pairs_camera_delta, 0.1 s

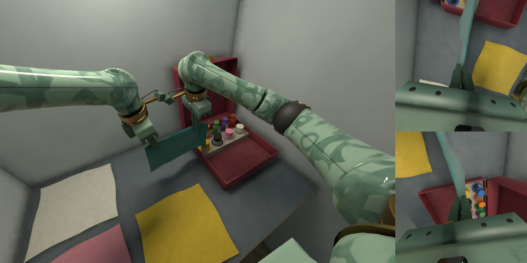R -5 -25 564, 1 70 71, -55 -59 59, 4. L -142 38 490, 15 63 76, 55 59 -59, 4. Camera 565, 0 -75 -66

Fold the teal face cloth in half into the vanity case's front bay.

R: position x=+56 y=-1 z=+1 rotation rx=+0.1 ry=+3.9 rz=+3.5 grip=-2 | L: position x=+46 y=-9 z=+10 rotation rx=+0.0 ry=+3.7 rz=+3.6 grip=-3
